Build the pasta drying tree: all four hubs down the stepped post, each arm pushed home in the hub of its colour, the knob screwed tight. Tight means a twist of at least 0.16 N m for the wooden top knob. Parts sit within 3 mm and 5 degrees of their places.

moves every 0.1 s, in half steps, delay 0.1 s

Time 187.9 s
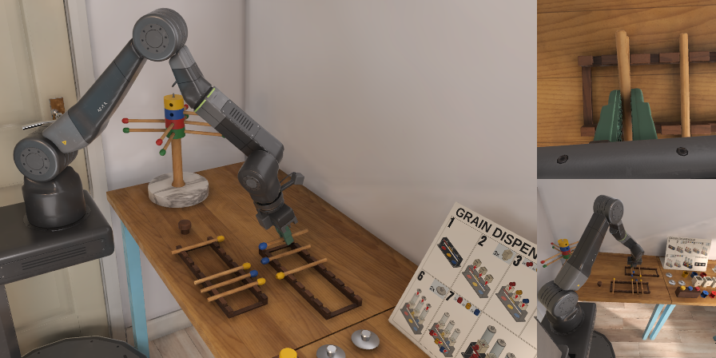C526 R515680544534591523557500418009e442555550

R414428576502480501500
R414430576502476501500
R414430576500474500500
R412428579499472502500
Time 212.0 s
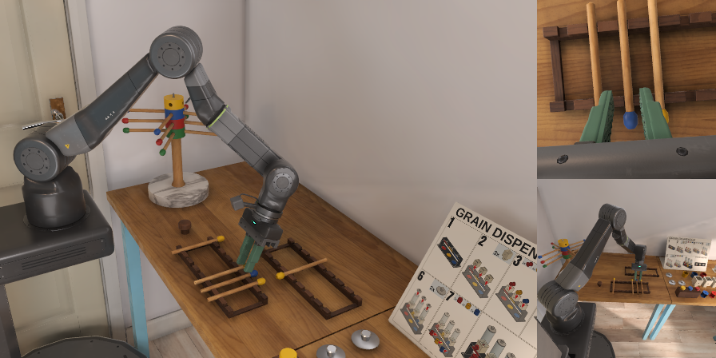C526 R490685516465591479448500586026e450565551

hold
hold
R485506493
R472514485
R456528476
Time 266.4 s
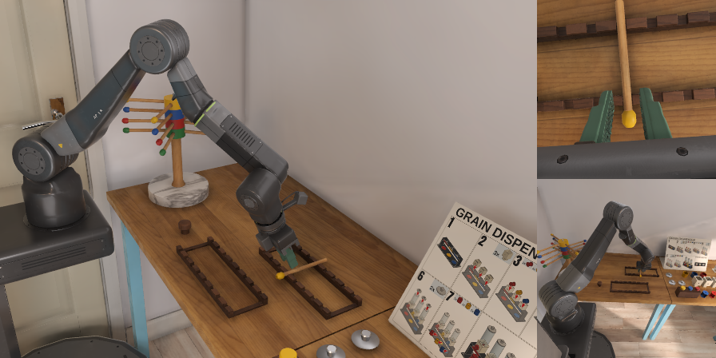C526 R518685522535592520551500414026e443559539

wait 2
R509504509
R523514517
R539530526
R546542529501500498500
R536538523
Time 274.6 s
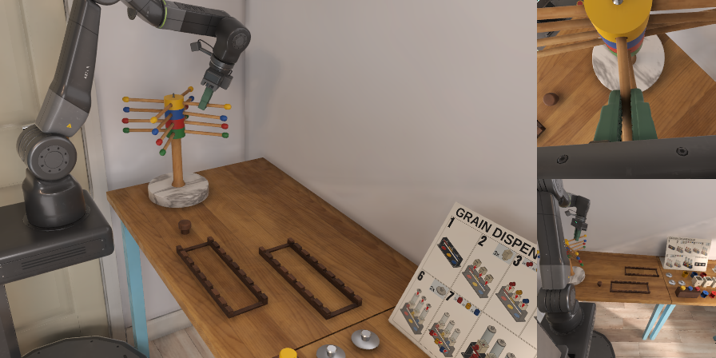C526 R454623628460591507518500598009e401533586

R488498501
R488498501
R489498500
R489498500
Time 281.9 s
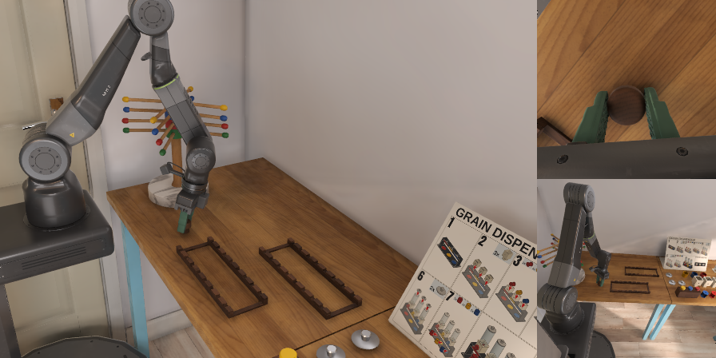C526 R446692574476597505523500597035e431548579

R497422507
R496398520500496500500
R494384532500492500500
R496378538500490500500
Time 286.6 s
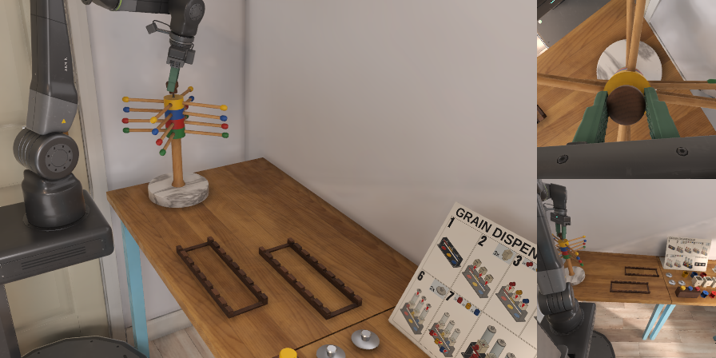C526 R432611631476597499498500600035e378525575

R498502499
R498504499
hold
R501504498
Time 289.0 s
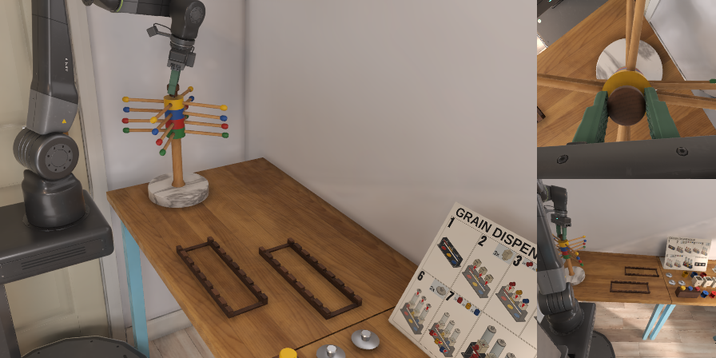C526 R432613632476597499498500600035e379525576

hold
R498504499
hold
R498506499
R498504499
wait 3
R498502499
hold
hold
R499504502
R500504500
R499502497
R500502496
hold
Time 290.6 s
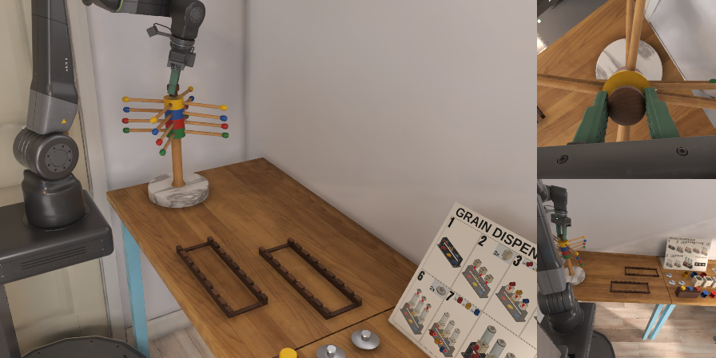C526 R432613632476597499498500600035e379525576

R498504495
R497504492
R495502491
R493502490
hold
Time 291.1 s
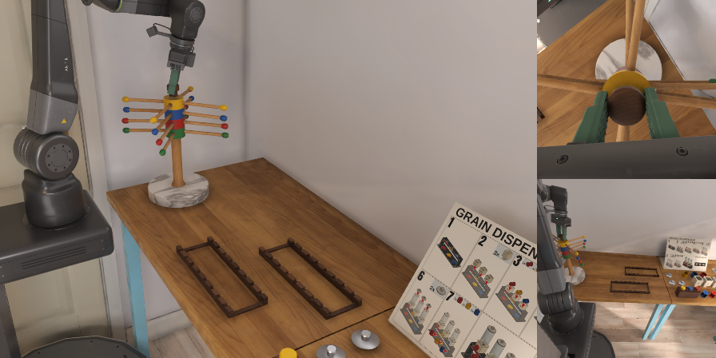C526 R432613631476597500498500600035e379525575

R498504495
R499504497
R498502499
R497502501
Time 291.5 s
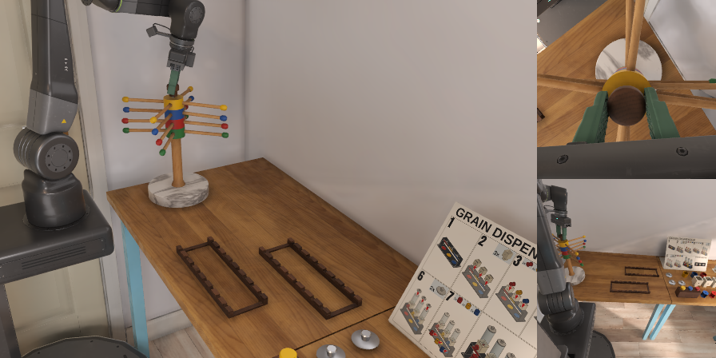C526 R432613632476597500498500600035e379525576

R499502502500502500500
hold
hold
R500504500
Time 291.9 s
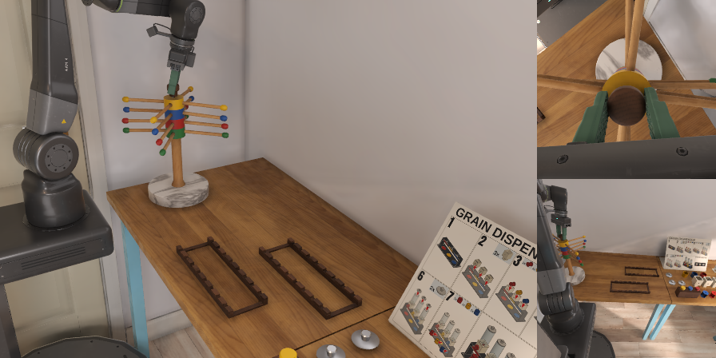C526 R432613632476597500499500600035e379525576

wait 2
R497502501
R497502503
R496504505
hold
R497502507500498500500
R496504509
R496504509500500500500
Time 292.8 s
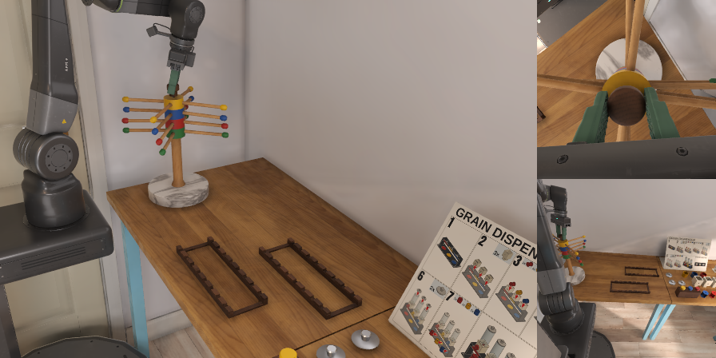C526 R432613632476597499498500600035e379525576

R500500500
hold
hold
hold
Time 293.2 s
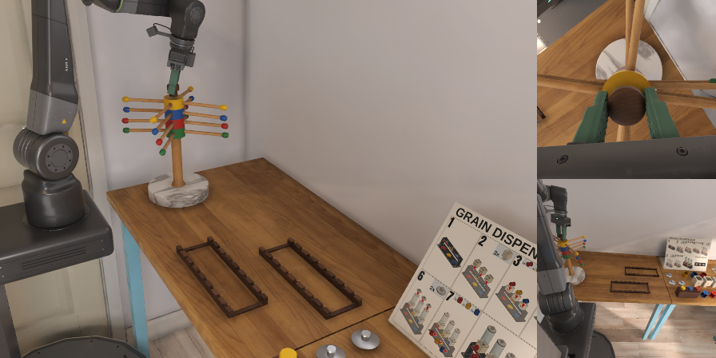C526 R432613632476597499498500600035e379525576

hold
R498500499
hold
hold
hold
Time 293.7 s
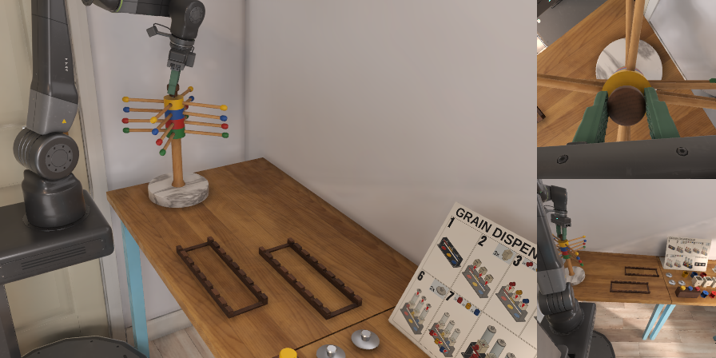C526 R432613632476597499498500600035e379525576

R497500501500500500516
hold
hold
hold
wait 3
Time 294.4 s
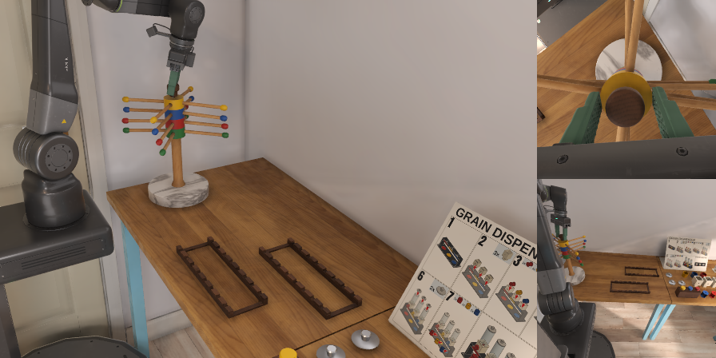C526 R432613632476597499498500600051e379525576

hold
R500498500499492497500
R500498500501482494500
R500500500502468490500
R501500498502456486500
R503498497505448483500
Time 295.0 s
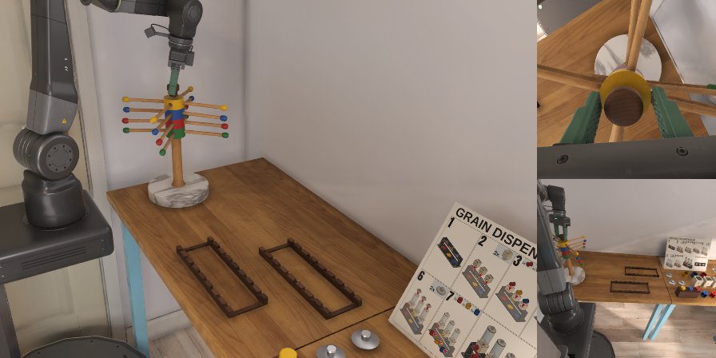C526 R432613632481598497485500599051e378525576

R503498499508446482500
R501498498507448484500
R501498498508454486500
R501498498507468490500
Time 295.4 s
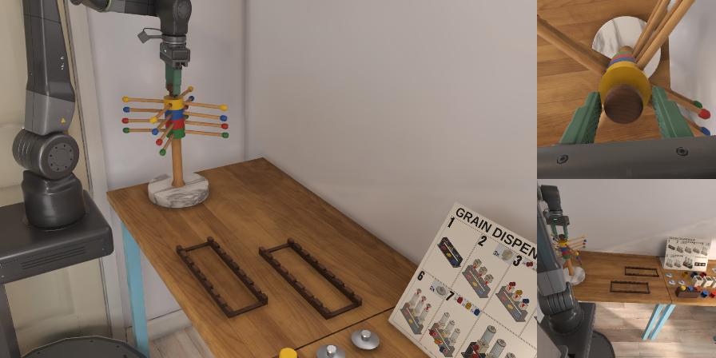C526 R433613632495600497448500585051e374524572

R500498500504482495500
R499500502503492499500
hold
hold
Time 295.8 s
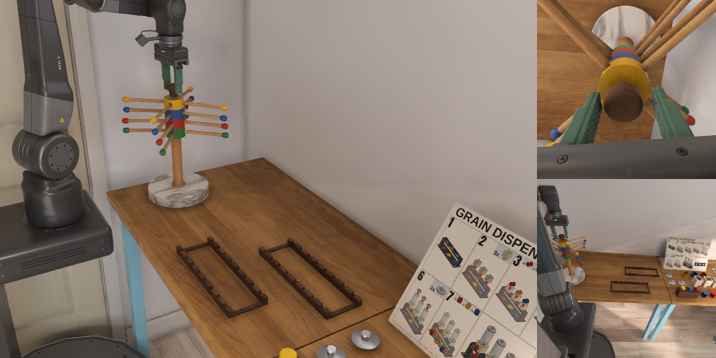C526 R433613632500600500434500576051e372524570

hold
R501498498500500500477
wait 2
R498500499
hold
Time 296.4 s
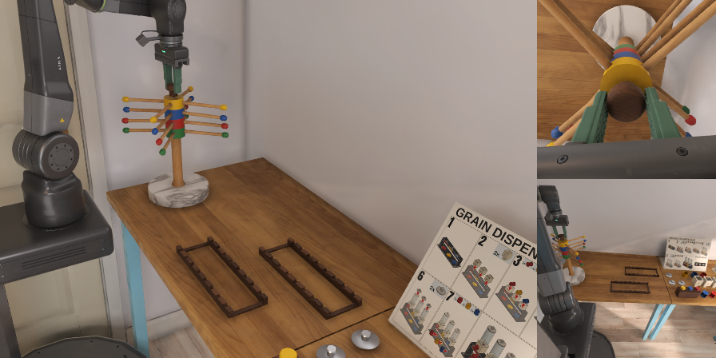C526 R434613632500600500434500575035e372524570

hold
R497500501500500500493
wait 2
R497500501500548500500
R497500501500598500500
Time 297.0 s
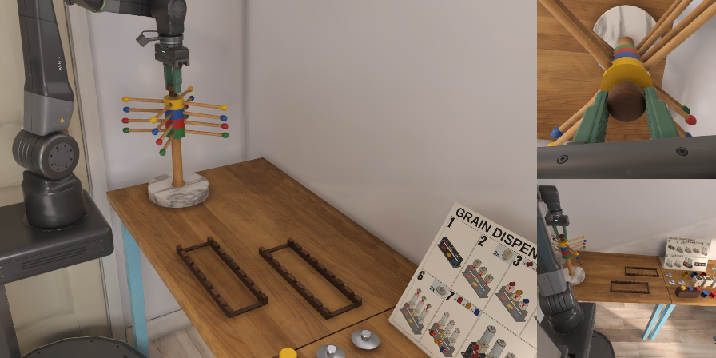C526 R434613632500600500434500575034e372524570

R497500501500618500500
R497500501500620500500
R497500501500620500500
R497500501500620500500
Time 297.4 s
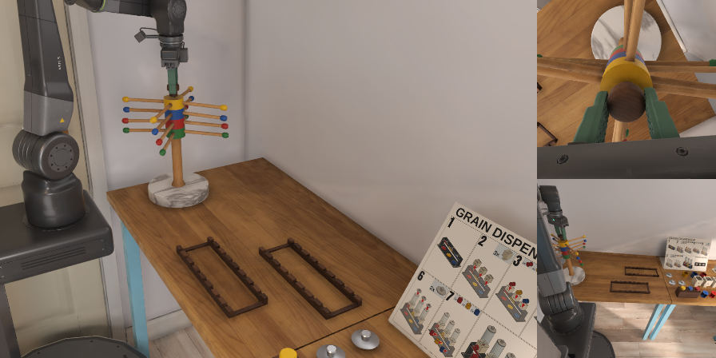C526 R434613632500600500507500600034e372524570

R497500503500620500500
R497500503500620500500
R497500503500620500500
R497500503500620500500
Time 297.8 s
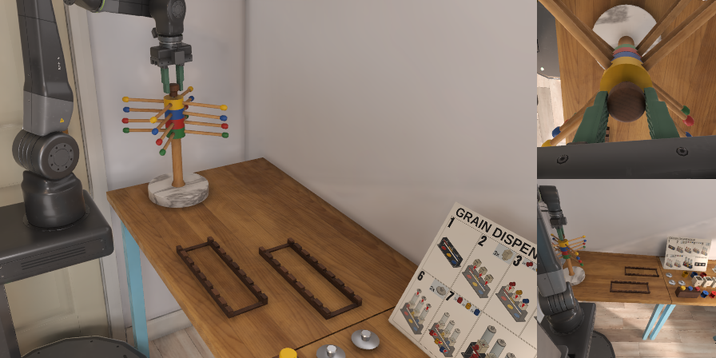C526 R434613631500600500582500557034e372524570

R498500504500620500500
R498500504502620501500
R498500504503620499500
R498500504501620498500
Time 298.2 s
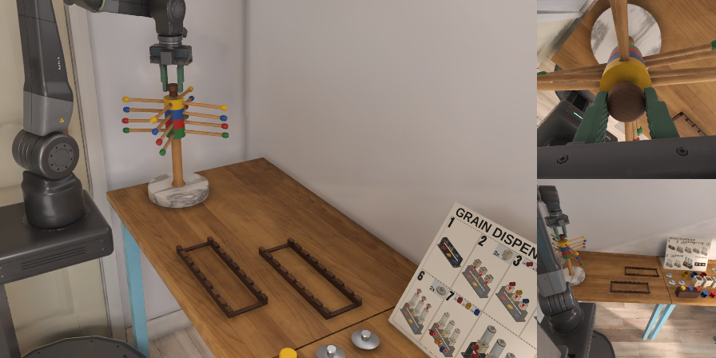C526 R433613631500600499596500473034e372524570

R500500504500620500500
R501500503500620500500
R501500503501620498500
R501500503501620498500
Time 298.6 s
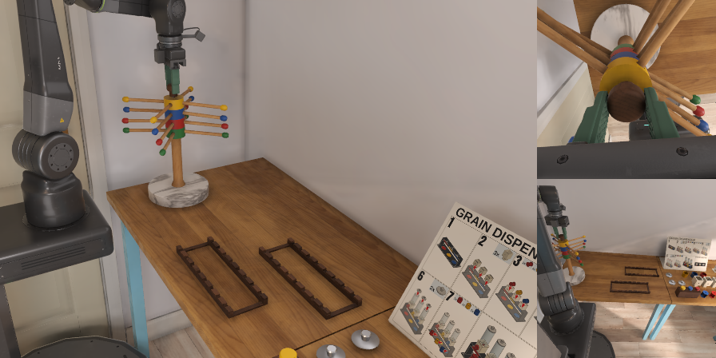C526 R433613631500600499540499408034e372524570

R501500503501620498500
R501500503501620498500
R500500500501620498500
R500500500500620500500
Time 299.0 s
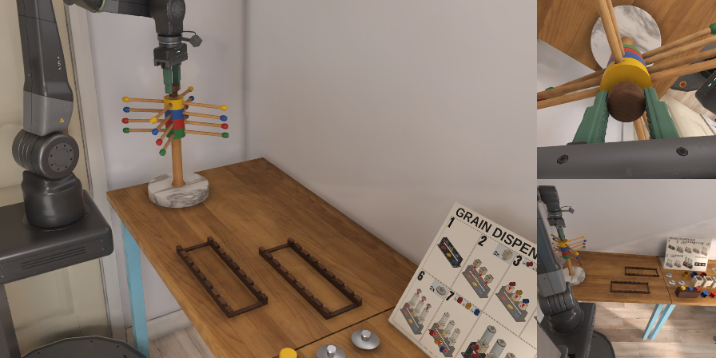C526 R433613632500600499454500411034e372524570

R500500500500620500500
R500500500501618498500
R500500500501618498500
R500500500501612498500
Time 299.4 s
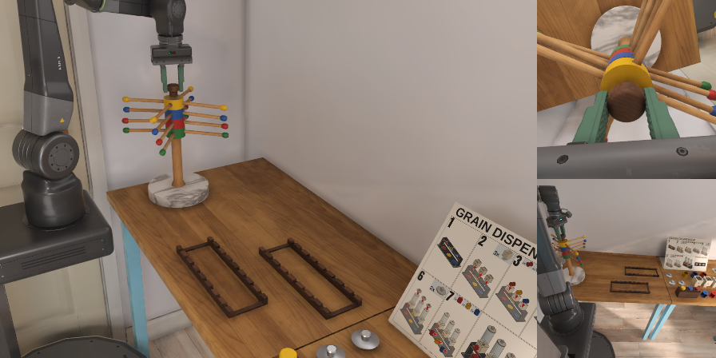C526 R433613632500600499402500480034e372524570

R498500499501570498500
hold
R498500499500504500500
hold
